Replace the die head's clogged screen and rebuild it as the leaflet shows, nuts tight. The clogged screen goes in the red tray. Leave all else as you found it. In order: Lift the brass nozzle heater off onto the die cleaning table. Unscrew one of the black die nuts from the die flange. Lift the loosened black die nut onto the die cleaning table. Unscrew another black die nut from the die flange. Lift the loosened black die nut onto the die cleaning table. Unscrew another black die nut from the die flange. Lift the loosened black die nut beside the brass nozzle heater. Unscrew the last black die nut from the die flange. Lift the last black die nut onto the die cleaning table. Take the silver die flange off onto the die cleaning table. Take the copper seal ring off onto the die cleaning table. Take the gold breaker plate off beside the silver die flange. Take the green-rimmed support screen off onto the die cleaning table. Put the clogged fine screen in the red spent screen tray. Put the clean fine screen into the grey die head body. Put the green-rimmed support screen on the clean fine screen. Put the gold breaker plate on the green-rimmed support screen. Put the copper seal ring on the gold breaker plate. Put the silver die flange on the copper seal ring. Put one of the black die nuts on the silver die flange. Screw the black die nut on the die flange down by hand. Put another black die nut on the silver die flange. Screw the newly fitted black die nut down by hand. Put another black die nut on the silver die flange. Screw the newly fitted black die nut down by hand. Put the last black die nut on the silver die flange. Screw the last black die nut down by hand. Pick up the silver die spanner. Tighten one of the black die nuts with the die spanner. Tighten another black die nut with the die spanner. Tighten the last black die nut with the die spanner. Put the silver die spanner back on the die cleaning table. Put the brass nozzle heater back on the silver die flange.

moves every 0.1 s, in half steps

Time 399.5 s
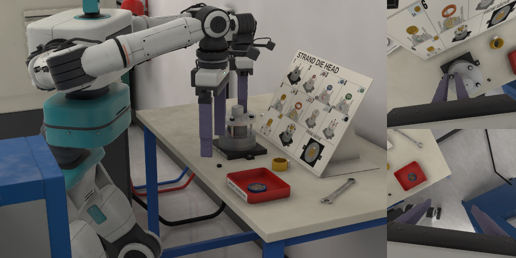C519 R511622582500600500477500403128e441573561 L536648726500600500507500400019e503588793

hold
hold
hold
L500500500500524500500e501494497
L500500500500568500500
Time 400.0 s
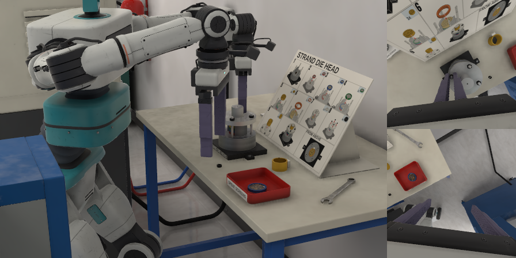C519 R511622582500600500477500403128e441573561 L536648726500600500492500400012e503587793

L500500500500598500500
L500500500502606499500
L500500500502606499500e501496497
L500500500500606500500
L500500500500608500500
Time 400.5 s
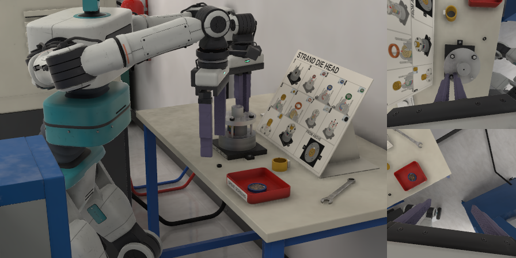C519 R511622582500600500477500403128e441572561 L536648726500600500411500454012e503587793

L500500500500608500500
L500500500500606500500
Re500502500 L500500500500606500500e500496500
L500500500500608500500
L500500500500608500500
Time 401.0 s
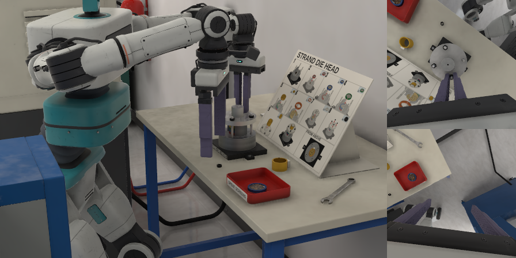C519 R511622582500600500477500403128e441573561 L536648726500600500415500552012e503588793

L500500500500606500500
L500500500500606500500e498500501
L500500500499608498500
L500500500499608498500
L500500500500608500500e502500499
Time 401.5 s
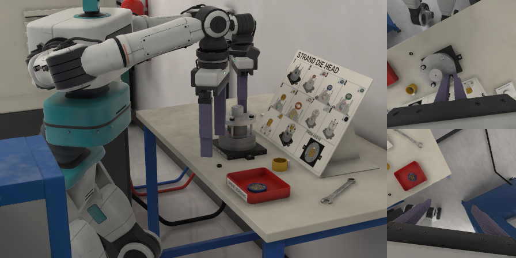C519 R511622582500600500477500403128e441572561 L536648726501600500500500600012e503589793

L500500500500608500500
L500500500500608500500
L500500500500608500500e502498499
L500500500500584500500
L500500500500540500500
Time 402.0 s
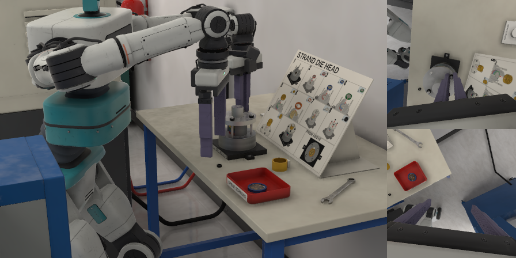C519 R511622582500600500477500403128e441572561 L536648726500600500577500564012e503588793

hold
hold
L500500500500500500510
L500500500500500500507
hold
hold
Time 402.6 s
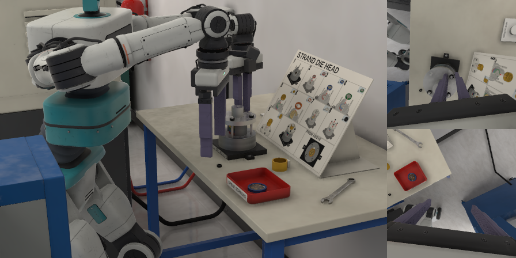C519 R511622582500600500477500403128e441572561 L536648726500600500578500563019e503589793

L500498500
L500482500
L500464500
L500458500500496500500
L499460496500486500500
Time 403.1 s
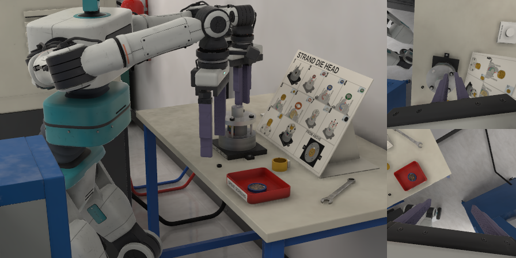C519 R511622582500600500477500403128e441572561 L536641726501600500576500565019e504586793

L492462482500462500500
L482466459501438502500e518478471
L473480431501420502500e528478451
L464494409500408500500e534482432
L458500398500402500500e535484421
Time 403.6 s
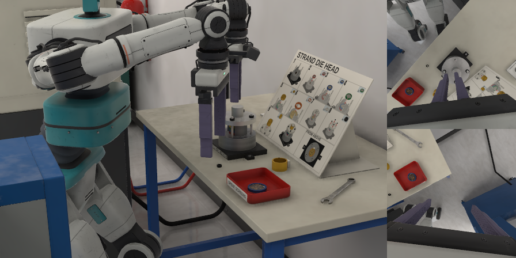C519 R511622582500600500477500403128e441573561 L529635708500600500517500599019e509581782

L455502397500398500500e532488418
L460512406500398500500e526488418
L466526416498398501500
L471540432497398499500
L475554445500400500500
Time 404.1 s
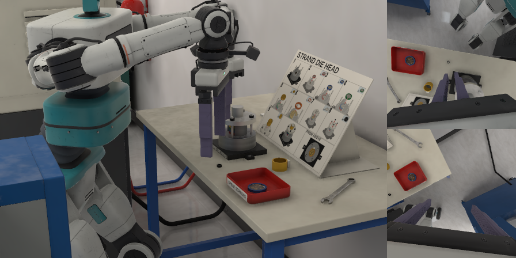C519 R511622582500600500477500403128e441572561 L519642685500600501428500570019e516580761

L482572459498400501500e507524464
L489586474497400499500
L494592489498404501500
L499592496498414501500
L499572498500436500500
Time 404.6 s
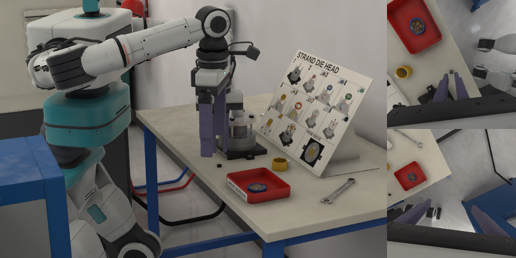C519 R511622582500600500477500403128e441573561 L517666681500600500401500490019e517590755

L500548500500458500500
L500522500499478498500
L501506502
hold
hold
hold
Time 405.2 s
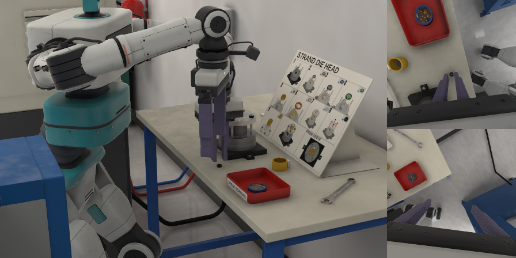C519 R511622582500600500477500403128e441573561 L517670681500600500403500475019e517594755

L500510500500490500500
L500522500500482500500
L500524500500486500500
L500518500e500502500
L499512498
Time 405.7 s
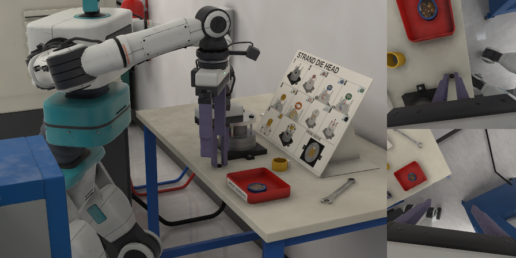C519 R511622582500600500477500403128e441573561 L517674681500600500406500467019e517596755

L500504500
hold
hold
L500500500500500500481
hold
hold
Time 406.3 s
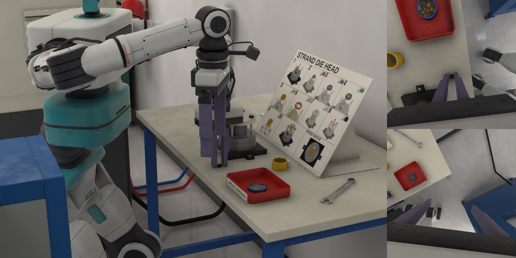C519 R511622582500600500477500403128e441573561 L517675681500600500406500467019e517596755

hold
hold
hold
L500496500
L500482500500496500500
L500464500500488500500
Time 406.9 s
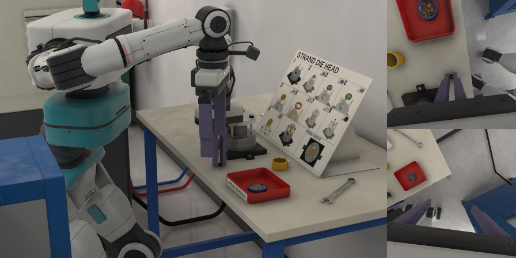C519 R511622582500600500477500403128e441573561 L517673680500600500406500466012e517595755

L500444500500464500500
L500424500501438502500
Re500498500 L501408502501414502500e499452504
L501398508500400500500e498446507
L502402520500394500500e495450523
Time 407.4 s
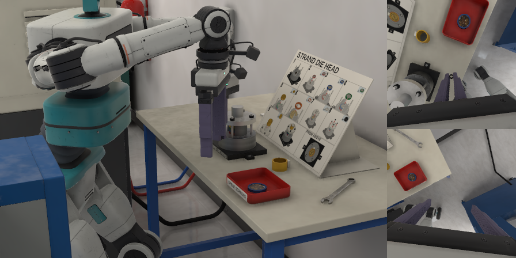C519 R511622582500600500477500403128e441572561 L517651681500600500446500416012e517584756

L503416535501392502500e491450530
L506436551501392502500
L508454569500392500500
L509474590500392500500
L511488604501392502500
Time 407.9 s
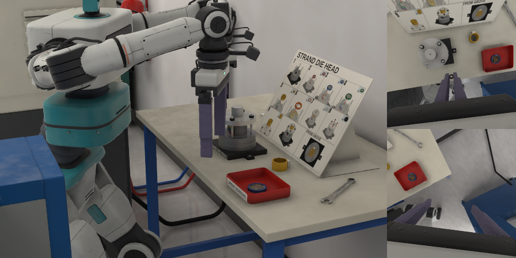C519 R511622582500600500477500403128e441572561 L519635698501600499545499411012e512575773

L512498608501396502500e458498596
L511506597501402502500e455500587
L505522568503418501500
L503538535503436501500
L502544512502464499500
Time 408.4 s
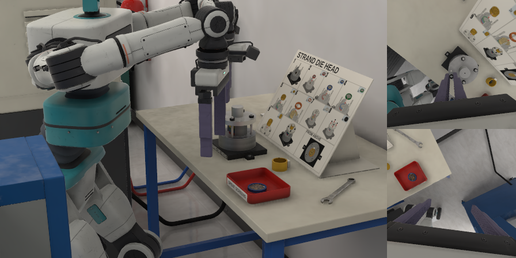C519 R511622582500600500477500403128e441572561 L521639719500600500597500474012e503577792

L501538502
L500522500
L500506500
hold
hold
L502502499
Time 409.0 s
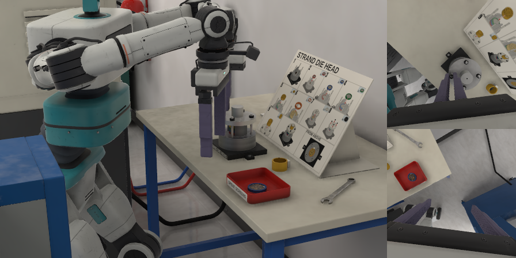C519 R511622582500600500477500403128e441572561 L521645720500600500598500479012e503580793

L502506499
L500510500
L500512500
L500510500
hold
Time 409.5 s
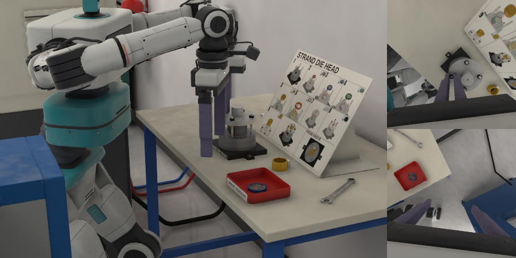C519 R511622582500600500477500403128e441572561 L521647720500600500598500478012e503581793

hold
L500500500500548500500
L500500500500596500500e500500500
L500500500500612500500
L500500500500614500500
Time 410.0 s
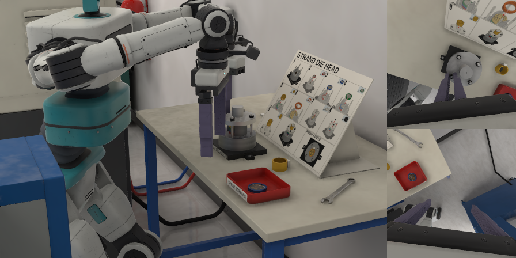C519 R511622582500600500477500403128e441572561 L521647720500600500570500429012e503581793

L500500500500614500500
L502500499500614500500e500500500
L502500499500614500500
L502500499500614500500
L502500499500614500500
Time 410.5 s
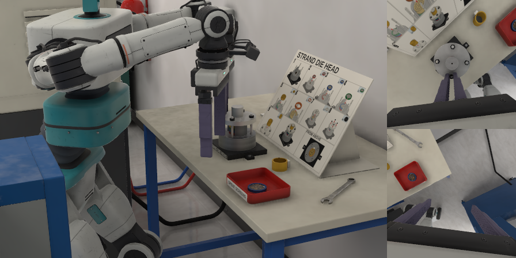C519 R511622582500600500477500403128e441573561 L521647720500600500469500405012e503583793

L502500499500614500500e501500497
L502500499500614500500
L502500499500614500500
L502500499500614500500e501504502
L500500500499614498500
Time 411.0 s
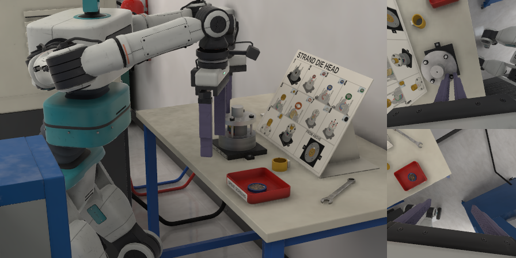C519 R511622582500600500477500403128e441572561 L521647720499600500401499484012e504584792

L500500500499614498500
L500500500500614500500e499500503
L500502500500614500500
L500502500500614500500
L500502500500614500500
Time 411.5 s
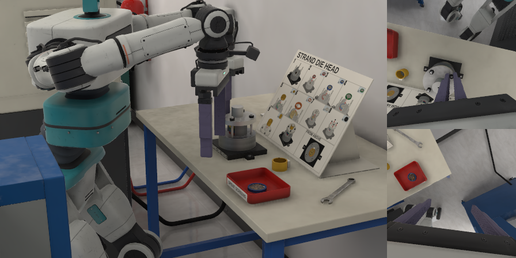C519 R511622582500600500477500403128e441573561 L521647720500600500441500580012e504585793

L500502500500614500500e500502500
L500502500500614500500
L500502500500614500500
L500502500500614500500e499500503
L500502500500614500500
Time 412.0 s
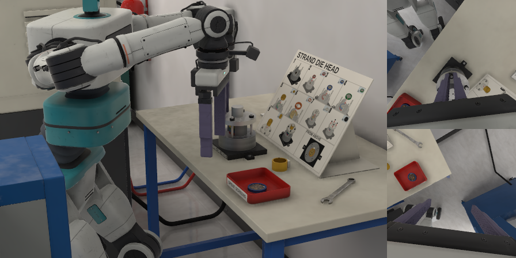C519 R511622582500600500477500403128e441572561 L521647720501600500544500590012e504585793

L500502500500614500500
L500502500500606500500
L500502500500566500500
L500500500500524500500
hold
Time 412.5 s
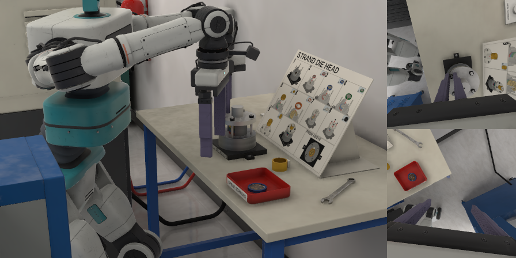C519 R511622582500600500477500403128e441572561 L521647720501600500593499537012e504587793

hold
hold
hold
L500502500
L502502499
hold
hold
L503502501500500500510
L503502501500500500507
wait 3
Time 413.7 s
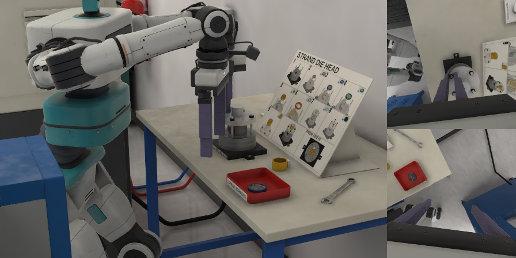C519 R511622582500600500477500403128e441572561 L521647720500600500593500537019e504587793

hold
L500500500500474500500e499492503
L500500500500428500500
L499500498500396500500
L497500499500388500500
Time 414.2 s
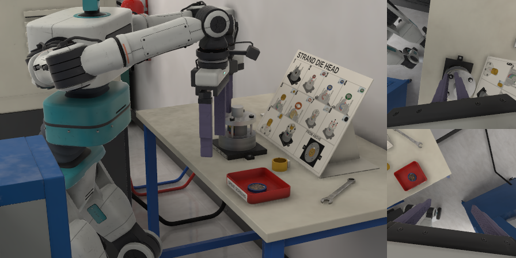C519 R511622582500600500477500403128e441572561 L521647720500600500566500575019e504586793

L500500500500386500500e499494503
L500500500500386500500
L500500500500386500500
L500498500500386500500
L500500500500386500500e499492503
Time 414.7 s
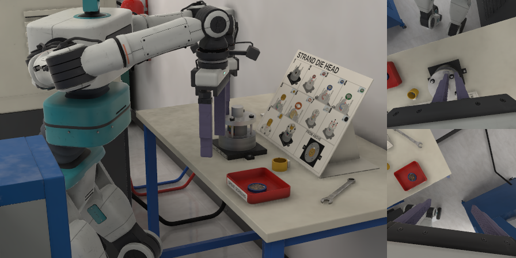C519 R511622582500600500477500403128e441572561 L521647720500600500464500593019e504585792

L500500500500386500500
L500500500500386500500
L500500500500386500500
L500500500500386500500e499492503
L500500500500388500500
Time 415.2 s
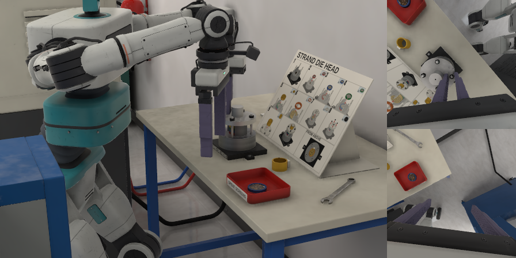C519 R511622582500600500477500403128e441572561 L521647720500600500401500511019e504584793

L500500500500388500500
L500500500500386500500
L500500500500386500500e499490498
L500500500500386500500
L500500500498386501500
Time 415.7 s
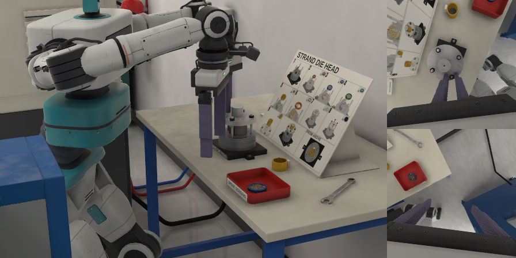C519 R511622582500600500477500403128e441573561 L521647720500600500444501417019e504583793

L500500500498386501500
L500500500501386502500
L500500500501386502500e500492500
L500500500500386500500
L500500500499386498500
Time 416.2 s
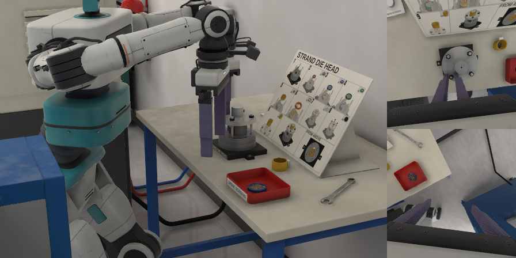C519 R511622582500600500477500403128e441572561 L521647720500600500548500412019e503582793

L500500500500414500500
L500500500500460500500
L500500500500490500500
hold
hold
L500500500500500500481
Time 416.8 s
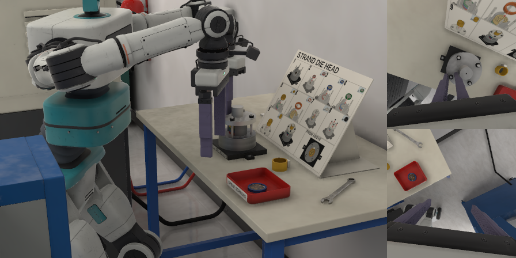C519 R511622582500600500477500403128e441572561 L521647720500600500579500438019e503582793

hold
hold
hold
hold
hold
L502500499500526500500
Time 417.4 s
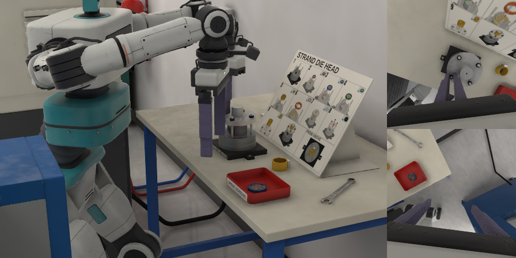C519 R511622582500600500477500403128e441572561 L521647720500600500577500436012e503582793

L500500500500572500500e499498503
L500500500500604500500
L500500500500612500500
L500500500500614500500e500502500
L500500500500614500500
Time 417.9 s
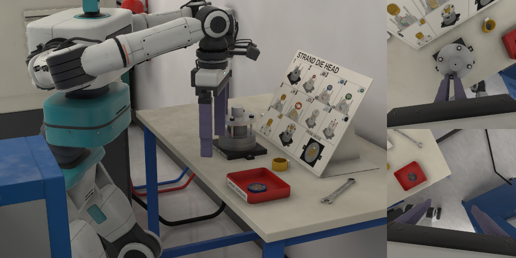C519 R511622582500600500477500403128e441572561 L521647720500600500488500401012e503582793

L500500500500614500500
L500500500500614500500e500500500
L500500500500614500500
L500500500500614500500
L501500502500614500500
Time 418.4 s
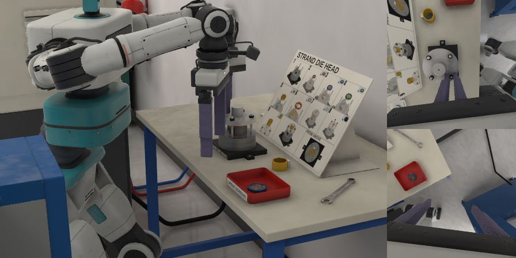C519 R511622582500600500477500403128e441572561 L521647720500600500406500465012e504584793

L501502502500614500500e500502500
L501502502500612500500
L501502502500612500500
L501502502500614500500
L503502501499614498500e499496498
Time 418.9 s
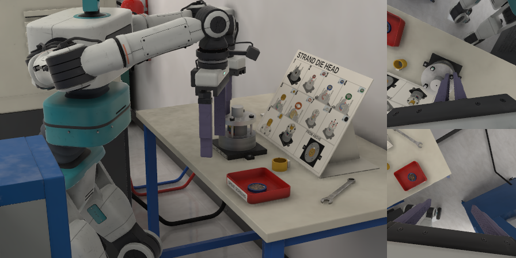C519 R511622582500600500477500403128e441572561 L521647720499600500425500566012e504585793

L503502501499614498500
L503502501499614498500
L503502501499614498500
L503502501500614500500
L502502499500614500500e501500497
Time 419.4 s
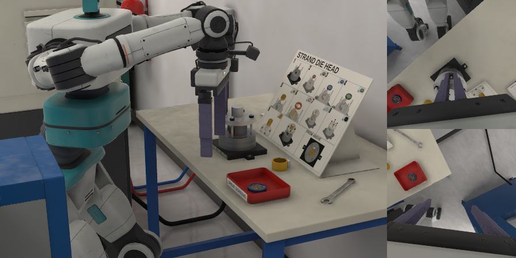C519 R511622582500600500477500403128e441573561 L521647720499600500525500597012e504586793

L502502499499612498500
L502502499499612498500
L502502499500614500500
L502502499500588500500e500496500
L502500499500542500500
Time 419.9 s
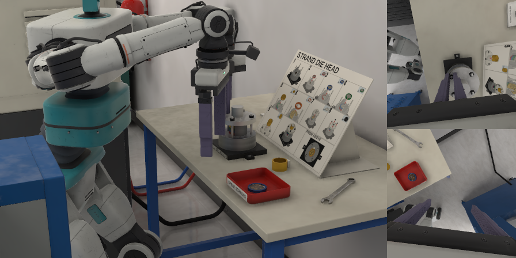C519 R511622582500600500477500403128e441572561 L521647720500600500592500538012e504586793

hold
hold
hold
L502500499499500498510
L502500499499500498507
hold
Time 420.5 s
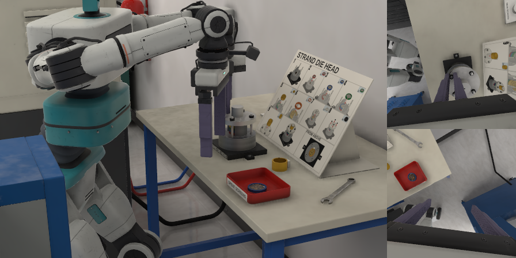C519 R511622582500600500477500403128e441572561 L521647720500600500593500536022e504586793

hold
L500500500500472500500
L500500500500426500500
L499502498498396501500
L498502501498388501500
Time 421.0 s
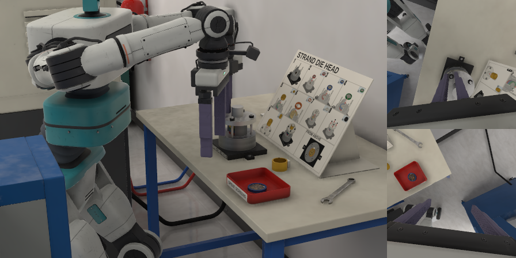C519 R511622582500600500477500403128e441572561 L521648720500600500557500582019e504586793

L498500501500386500500e499494503
L500498500500386500500
L500500500500388500500
L500500500500386500500e500494500
L500500500500386500500
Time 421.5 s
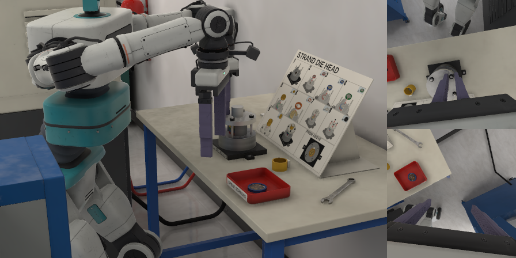C519 R511622582500600500477500403128e441572561 L521648720501600500454500589019e504585793

L500500500500386500500
L500500500501386502500
L500500500501386502500e500492500
L500500500500386500500
L500500500500386500500
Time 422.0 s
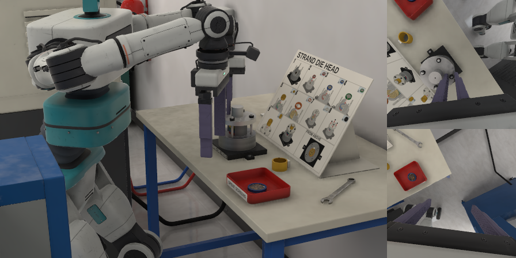C519 R511622582500600500477500403128e441573561 L521648720500600500400500500019e504584793

L500500500500386500500
L500500500500386500500e499494503
L500500500500388500500
L500500500500388500500
L500500500501386502500e500494500
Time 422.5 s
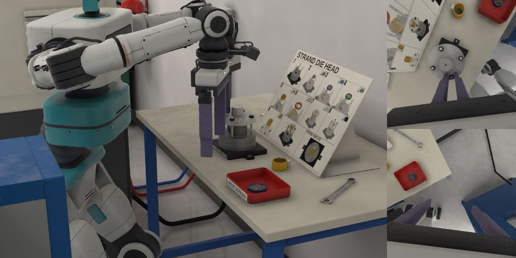C519 R511622582500600500477500403128e441572561 L521648720500600500453500412019e504583793

L500500500500386500500
L500500500500386500500
L500500500500386500500
L500500500500386500500e499494503
L499500498500386500500
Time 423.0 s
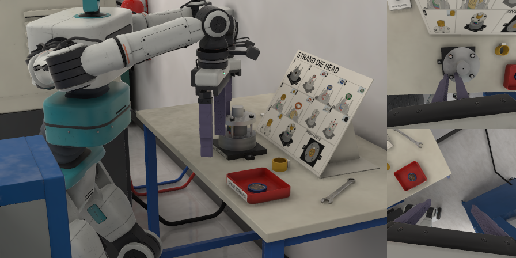C519 R511622582500600500477500403128e441572561 L521648720500600500557500418019e504582793

L500500500500412500500
L500500500498460501500
L500500500498490501500
hold
hold
L500500500500502500481
